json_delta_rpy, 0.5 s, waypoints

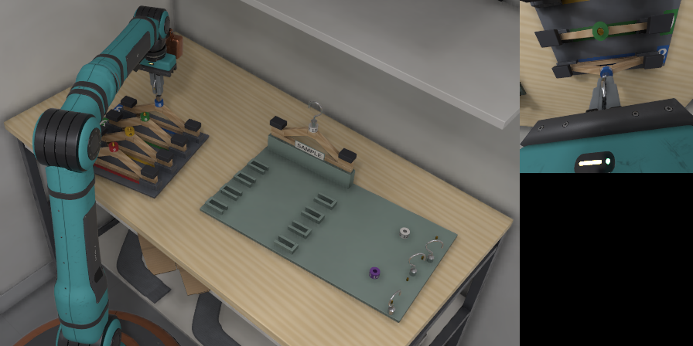R 692 183 152, 0 0 -100, -12 99 0, 3. Camera -612 -798 1376, 65 32 -69, 46 -89 3

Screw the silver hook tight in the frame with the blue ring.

{"arm": {"position": {"x": 0.0, "y": -0.2, "z": -3.1}, "rotation": {"roll": 0.0, "pitch": 0.0, "yaw": -33.7}, "grip": 0.00}}
